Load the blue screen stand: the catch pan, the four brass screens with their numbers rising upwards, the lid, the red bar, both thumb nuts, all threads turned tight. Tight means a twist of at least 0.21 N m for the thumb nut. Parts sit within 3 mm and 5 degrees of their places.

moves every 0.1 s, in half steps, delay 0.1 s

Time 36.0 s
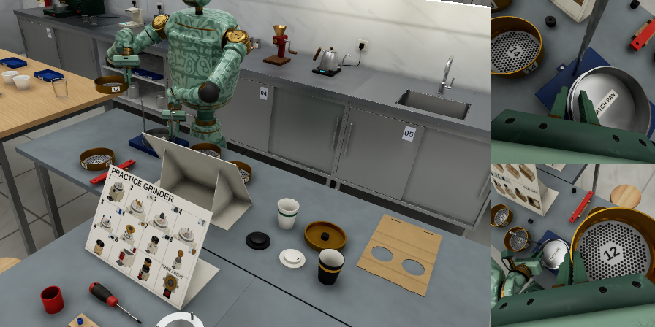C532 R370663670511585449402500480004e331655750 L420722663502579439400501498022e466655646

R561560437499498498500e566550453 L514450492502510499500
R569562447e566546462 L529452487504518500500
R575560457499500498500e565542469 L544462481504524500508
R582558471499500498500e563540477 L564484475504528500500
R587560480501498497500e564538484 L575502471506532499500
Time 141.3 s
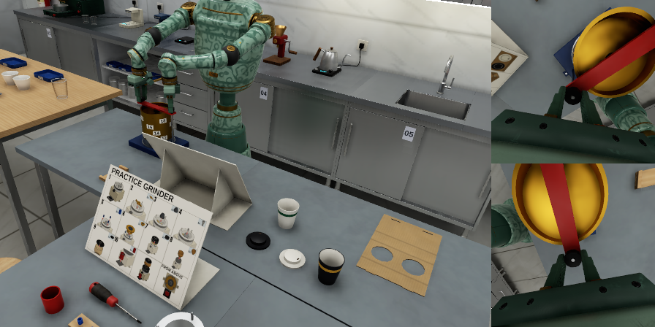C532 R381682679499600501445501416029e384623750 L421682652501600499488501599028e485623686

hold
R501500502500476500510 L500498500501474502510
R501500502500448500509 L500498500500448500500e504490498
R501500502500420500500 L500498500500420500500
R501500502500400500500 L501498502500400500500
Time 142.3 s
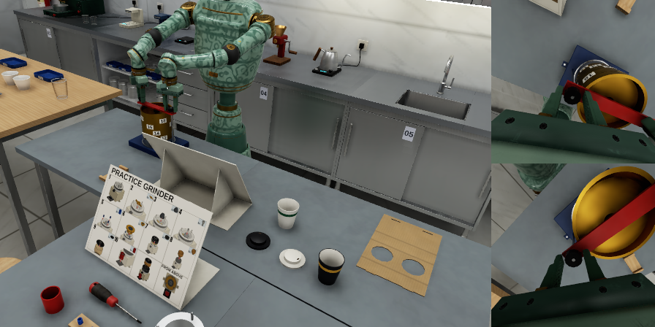C532 R380682679499600501559502419038e384624750 L421682652501600499403501524038e486622685

R501498502500392500500 L501500502500392500500e503492496
R503498501500392500500 L503500501500392500500
R502498499500390500500 L502498499502390499500
R500500500501390502500e499496498 L501498502502390499500
R500500500501392502500 L499498503500392500500
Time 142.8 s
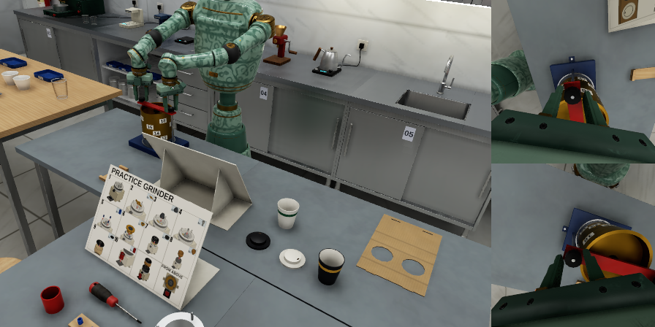C532 R381682679499600501599501515038e385625750 L421682652501600500434500425038e486621685

R501500502502392499500 L501500502500392500500
R501498502502392499500 L502498499500392500500
R501498502500392500500 L500498500502392499500
R501500502500390500500 L501498502502390499500e496488497
R500500500500390500500 L499500503500390500500
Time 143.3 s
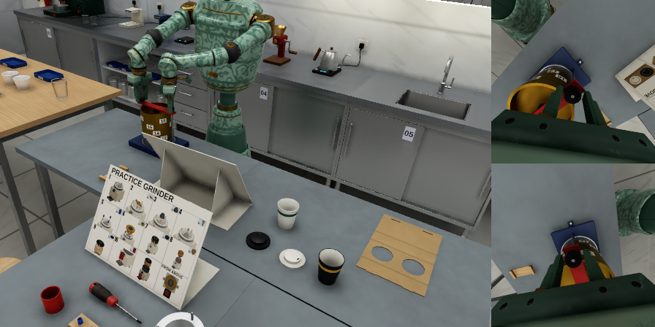C532 R381682679499600501551500586038e385625750 L421682652500600500516500401038e486620684

R500498500500392500500 L501500502499392498500
R500498500500392500500 L501500502500392500500
R500498500500392500500 L500498500500392500500
R501498502500392500500 L500498500500392500500
R501498502500392500500 L501498502500392500500
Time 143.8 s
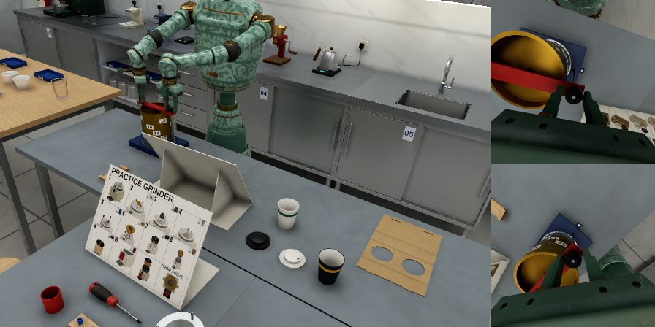C532 R381682679499600501457499590038e385626750 L421682652501600499591499459038e486618684

R498500501500390500500 L501498502500390500500
R500500500500390500500 L501500502502390499500e500488500
R501500502500392500500 L501500502502392499500
R501498502500394500500 L501498502500394500500
R501498502500412500500e497496499 L501498502500412500500
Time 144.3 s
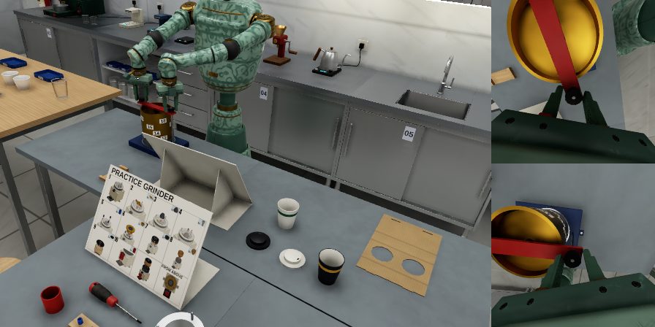C532 R380682679499600501401499514038e386627750 L421682652501600500585499553038e485616684

R502498499500436500462 L500500500500436500462
R500500500500486500500 L500500500500486500500
R498500501500536500500 L500498500498536501500
R498500501500576500500 L500498500498576501500
R498500501498598501500 L500498500500598500500
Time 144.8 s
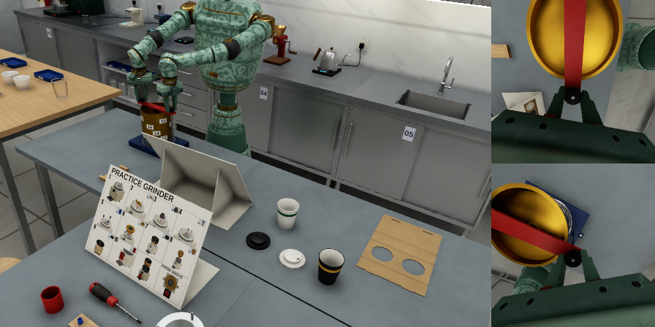C532 R381682679500600501400499505029e386627750 L422682652501600500580500560029e486616683

R498500501498608501500 L500498500500606500500
R498500501498610501500 L499498498501610502500
R498500501500610500500 L499498498501608502500e500502500
R498500501500610500500 L497498499499608503500
R498500501500610500500e496492500 L497498499499610503500
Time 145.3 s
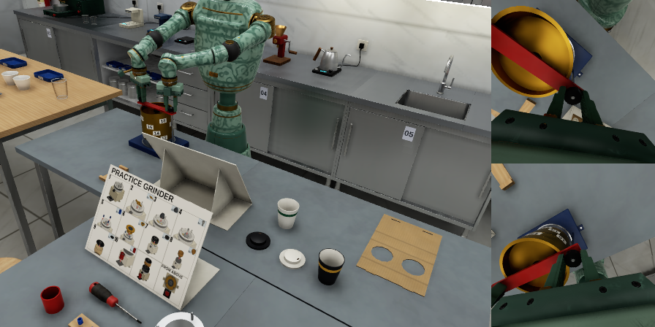C532 R381682679499600501441499581029e386627750 L422682652501600500597499477029e485618684

R498500501500610500500 L497498499499610503500
R498500501500608500500 L497498499499608503500
R498500501498608501500 L497498499499610503500
R498500501498608501500 L497498499501610502500
R498500501498610501500 L497498499501610502500
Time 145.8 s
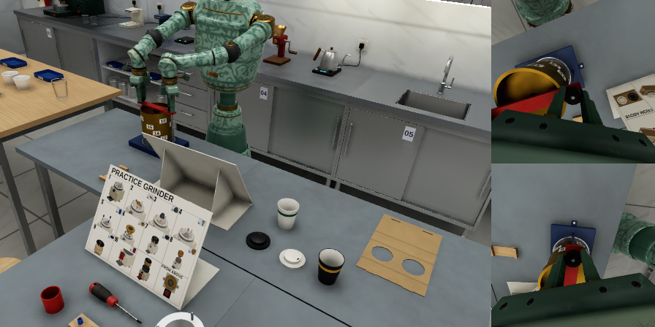C532 R381682679499600501535499594029e385626750 L422682652501600499533499406029e486619684

R498500501498610501500 L497498499501608502500e500500500
R498500501498608501500 L497498499501608502500
R498500501498610501500 L496498500501610502500
R498500501498610501500 L496498500501608502500
R499500503499608503500 L496498502501608502500
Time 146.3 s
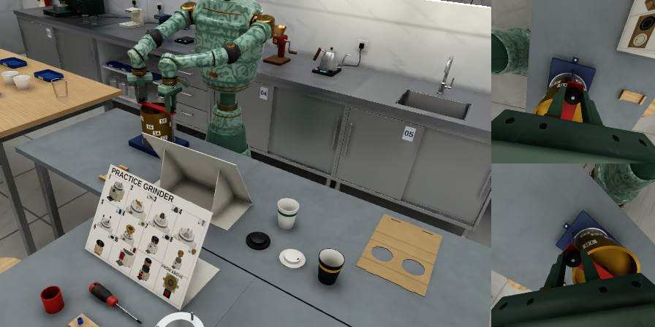C532 R381682679499600501597500522029e385625750 L422682652501600499440500420029e486621685

R499500503501608502500e498492501 L496498502501610502500
R499500503500608500500 L498498501501610502500
R499500503500610500500 L498498501501610502500
R499500503501610502500 L498498501501608502500e497500499
R499500503501608502500 L498498501501608502500
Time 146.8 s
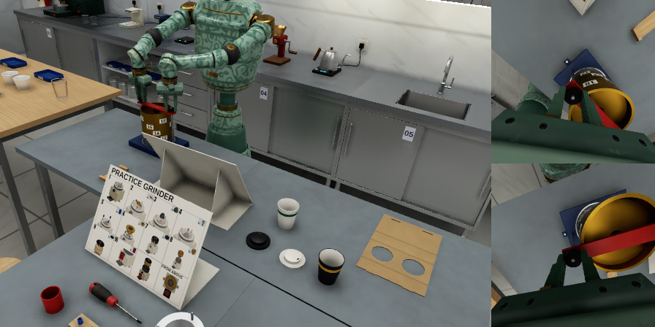C532 R381682679499600501572501431029e384624750 L422682652501600499400501507029e486622685

R499500503498608501500 L498498501501610502500
R499500503499610503500 L498498501501610502500
R499500503500610500500 L498498501499608503500
R501500502500606500500 L498498501499606503500
R501500502500590500500 L500498500501590502500e502496499
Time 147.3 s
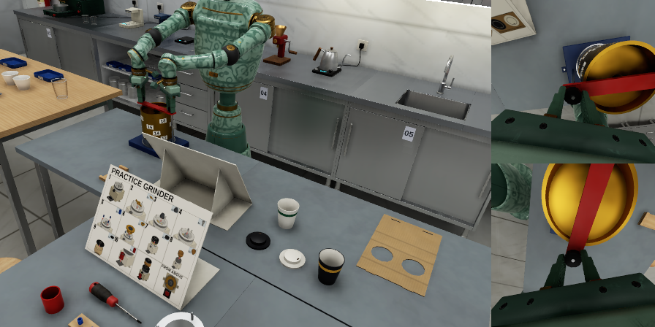C532 R381682679499600501482501402029e384624750 L421682652501600499450501586029e485623686

R501500502500568500500 L500498500500568500500
R501500502500538500500 L500498500500538500500
hold
L500498500500502500500
hold
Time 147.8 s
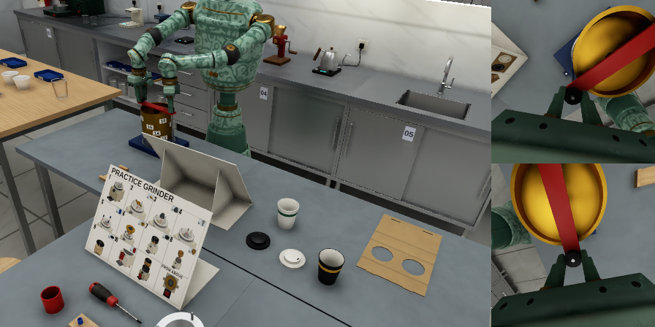C532 R381682679499600501444501417029e384623750 L421682652501600499489501599029e485623686

R501500502500496500510 L500498500501496502510
R501500502500476500509 L500498500500476500509
R500500500500450500500 L500498500500450500500
R500498500500422500500e497496499 L501500502500422500500
R501498502500402500500 L501500502500402500500
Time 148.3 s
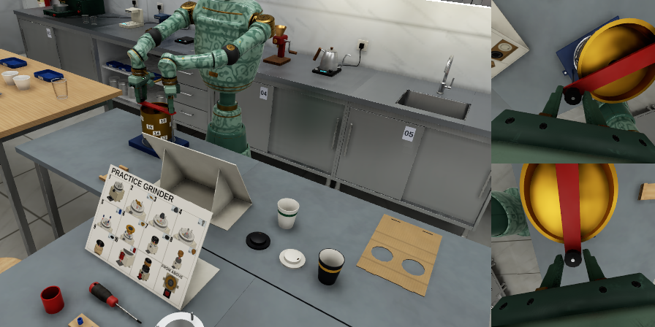C532 R380682679499600501466501406038e384624750 L421682652501600499466501594038e485623686

R501498502500392500500 L500500500500392500500
R501500502500392500500 L500498500500392500500
R500500500500392500500 L501498502500392500500
R500498500500392500500 L501498502500392500500e501490497
R503498501501392502500 L501498502500392500500
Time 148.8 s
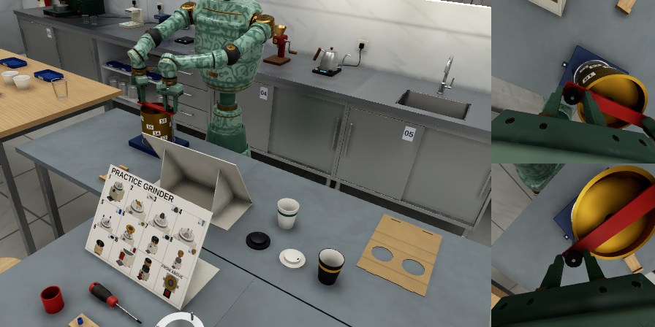C532 R380682679499600501558501419038e384624751 L421682652501600499403501525038e486623685

R503498501501390502500 L500498500500392500500
R500500500502390499500 L501500502502392499500
R500500500502392499500 L501500502502390499500
R501498502500392500500 L501500502500390500500
R501498502500392500500 L501498502500390500500
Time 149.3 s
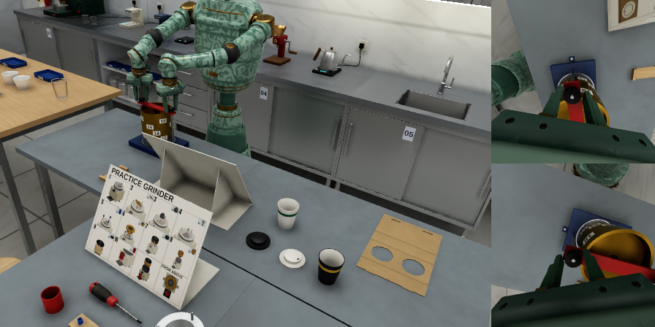C532 R381682679499600501600501503038e385625750 L421682652501600500426500433038e485621685

R500498500500390500500 L501498502500390500500e499490494
R500500500501390502500 L500498500500392500500
R500500500501390502500 L502498499500392500500
R501498502500390500500 L501500502502390499500
R501498502500392500500e496496500 L501500502502390499500
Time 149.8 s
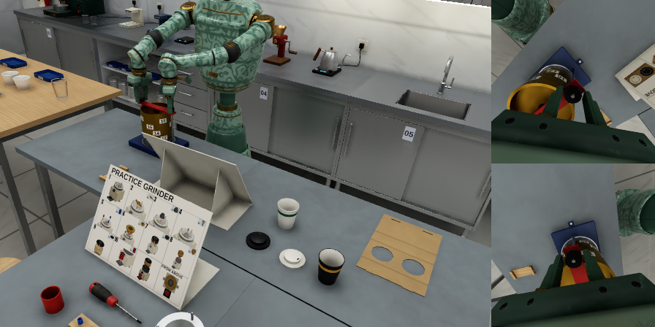C532 R381682679499600501543500590038e385626750 L421682652500600499525499403038e486619684

R500498500500392500500 L501498502500392500500
R500498500500392500500 L501498502500392500500
R503498501500390500500 L501500502500390500500
R501498502500390500500 L500498500500390500500
R498500501500392500500 L500498500500392500500
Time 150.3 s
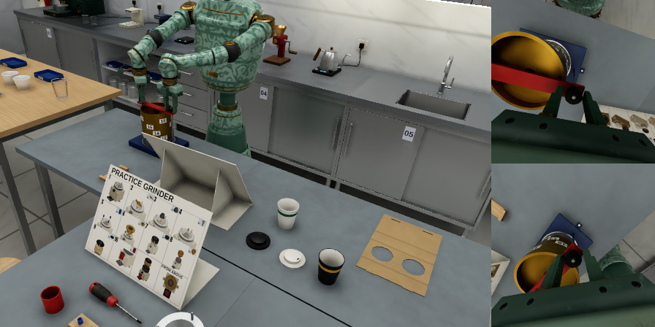C532 R381682679499600501457499590038e385626751 L421682652500600499591499459038e486619684

R500500500501392502500 L501498502502392499500e499488498
R501500502501390502500 L501500502502390499500
R501498502502390499500 L501498502500390500500
R500498500502394499500 L501498502500394500500
R500498500500412500500 L500498500500412500500
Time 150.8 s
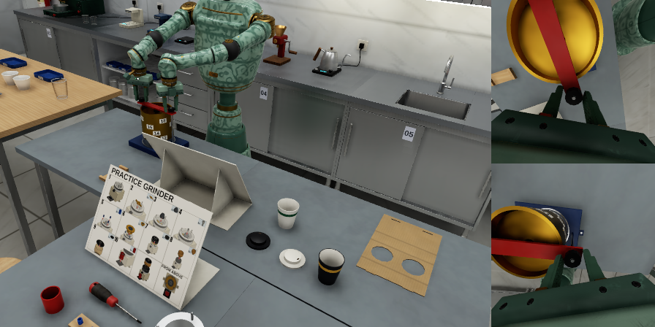C532 R380682679499600501401499515038e386627750 L421682652500600499585500553038e486617684

R501500502500436500462 L500500500500436500462
R501500502500486500500 L501500502500486500500
R500500500500536500500 L500500500500536500500
R500500500500576500500 L500500500500576500500
R500500500498598501500e494494501 L500500500498600501500
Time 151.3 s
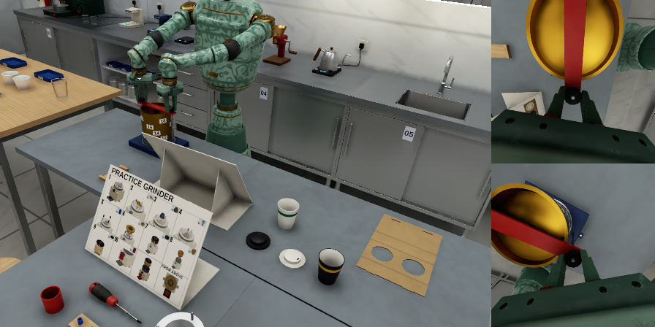C532 R381682679499600501400499498028e386627750 L422682652501600500575500567028e486616684

R498500501498608501500 L497500499498610501500
R498500501498608501500 L497500499501608502500
R498500501500610500500 L497500499501608502500e498500501
R500500500500610500500 L497500499499610503500
R500500500498610501500 L497500499499612503500
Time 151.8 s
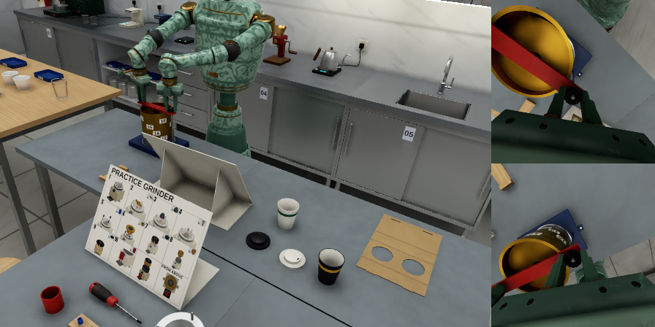C532 R381682679499600501441499581028e385626750 L422682652501600500597499477028e485618684

R500500500498610501500 L497498499499610503500
R498500501498608501500 L497498499501608502500
R498500501498608501500 L497498499501610502500
R498500501498608501500 L497498499501610502500
R498500501498610501500e495494503 L497498499501610502500
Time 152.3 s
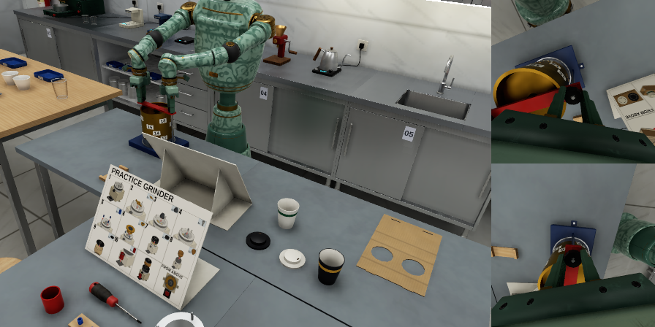C532 R381682679499600501535499594028e386626750 L422682652501600499533499406028e486620684

R498500501498610501500 L497498499501610502500
R498500501498610501500 L497498499501610502500
R498500501498608501500 L497498499501608502500e500498500
R498500501498608501500 L497498499501608502500
R498500501498608501500 L497498499501610502500
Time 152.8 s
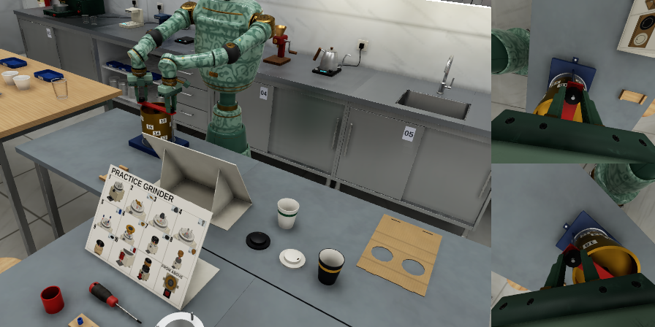C532 R381682679499600501598500522028e385625750 L422682652501600499440500420028e486621685

R498500501499610503500 L497498499501610502500
R498500501499610503500 L497498499501610502500
R498500501499610503500 L497498499499608503500
R498500501500610500500 L497498499499610503500
R498500501500608500500e496492500 L498498501499610503500
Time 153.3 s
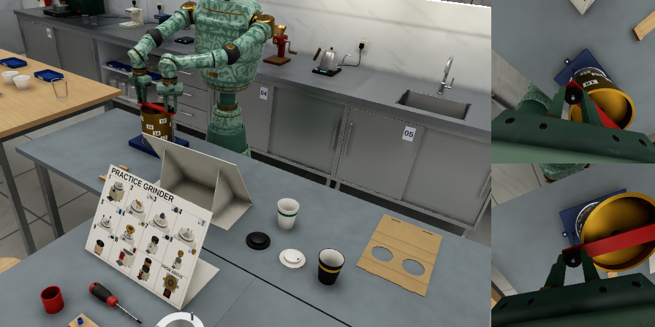C532 R381682679499600501565501424028e385625750 L422682652501600500401501516028e485622685

R498500501500608500500 L498498501499610503500e503498496
R499500503500610500500 L498498501501610502500
R500500500501610502500 L498498501501610502500
R500500500501606502500 L497498499501604502500
R500500500498590501500 L497498499501590502500
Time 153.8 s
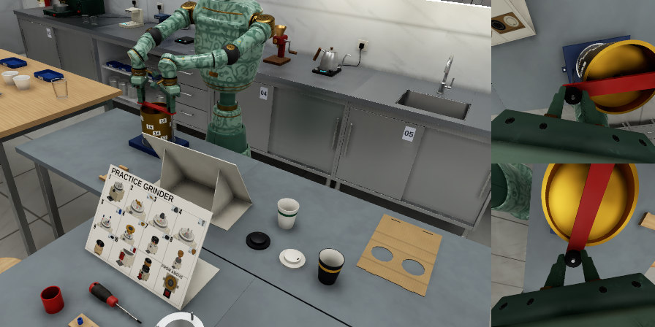C532 R381682679499600501482501402028e384623750 L422683652501600499451501587028e485622686

R500500500498566501500 L499498498501566502500
R501500502500538500500 L499498498501538502500
hold
hold
hold
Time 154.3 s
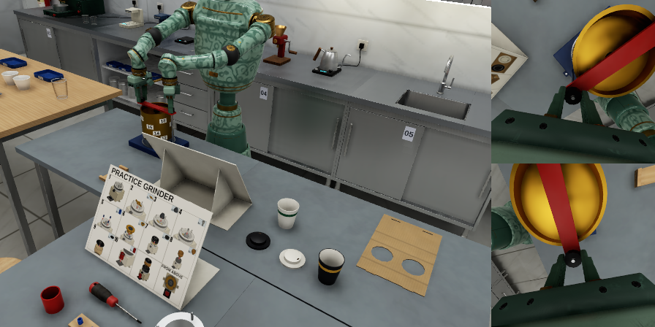C532 R381682679499600501444501417028e384623750 L422683652501600499490501599028e485623686

R500500500500474500510 L499498498500474500510
R500500500500446500500 L499498498500446500500
R500500500500418500500 L500498500501418502500
R501498502500398500500 L501500502501398502500e505494493
R501498502500388500500 L501500502500388500500
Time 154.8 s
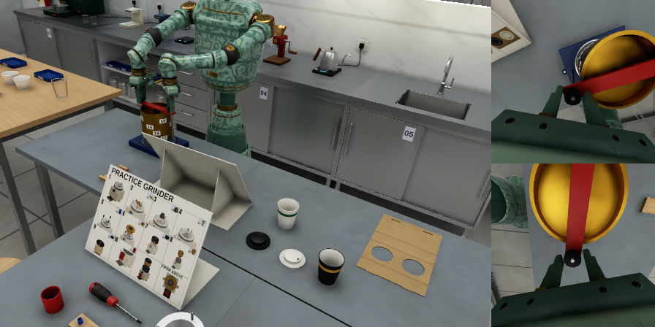C532 R380683679499600501484501401038e385624750 L421682652500600499449501586038e485623686

R501498502500388500500 L501498502500388500500
R500500500500388500500 L501498502500388500500
R500498500500386500500 L501500502502386499500
R501498502501388502500 L500500500502388499500
R501498502500388500500 L500498500500388500500
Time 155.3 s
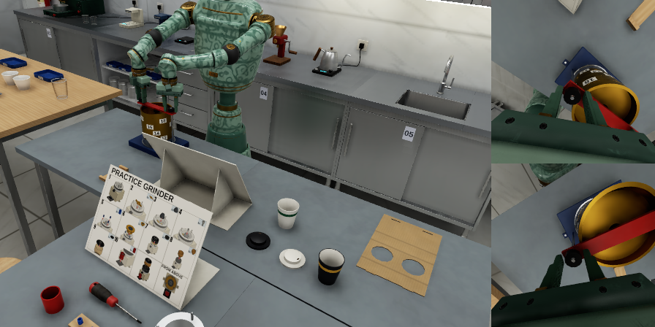C532 R380683679499600501576501435038e385625750 L421683652500600500400500501038e486622685

R501500502502388499500e499498498 L501498502499388498500
R500500500501388502500 L501498502500388500500e502492495
R500498500500386500500 L501500502500386500500
R501498502500386500500 L501498502500386500500
R501500502500388500500 L501500502502388499500
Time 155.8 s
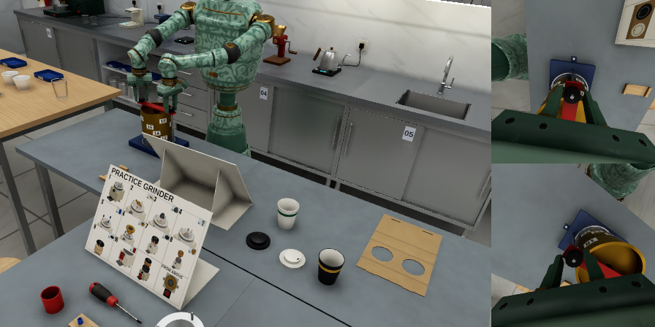C532 R380683679499600501595501531038e385625750 L421683652500600499447499415038e486621685

R500500500500388500500 L500498500502388499500
R500498500503388501500 L500498500500388500500
R502498499501386502500 L501498502500386500500
R503498501500386500500 L503500501500386500500e502490495
R501500502500388500500 L501498502500388500500
